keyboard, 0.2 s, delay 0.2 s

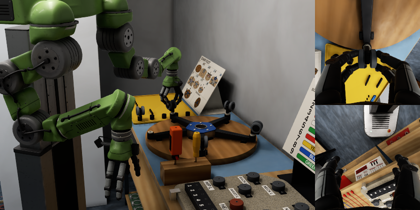R -112 611 1074, 0 100 0, 33 0 94, 126, tips 18 -74 147, 18 74 147, -18 74 147, -18 -74 147. L 67 657 2009, -3 100 -2, -86 -4 -50, 37, tips 18 26 146, 18 -27 146, -18 -26 146, -18 26 146. Base. Camera 782, 0 32 95, 100 1 0

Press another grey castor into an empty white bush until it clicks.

L> f4 x15
